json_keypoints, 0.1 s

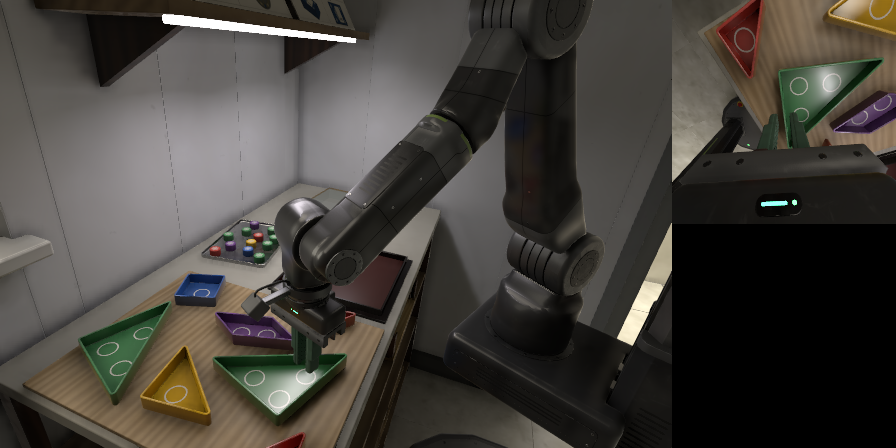R 258 425 104, 0 -1 -100, 100 6 0, 16. Base. Camera -76 727 548, 63 -66 -42, -71 -71 6
{"arm": {"points": [257.8, 426.2, 223.7, 239.7, 423.9, 103.7, 275.9, 426.2, 103.7]}, "base": [0.0, 0.0, 0.000]}

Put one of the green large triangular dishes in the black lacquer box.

{"arm": {"points": [256.7, 433.0, 201.9, 238.2, 431.2, 82.0, 274.3, 434.1, 81.8]}, "base": [-0.1, -0.2, 0.000]}
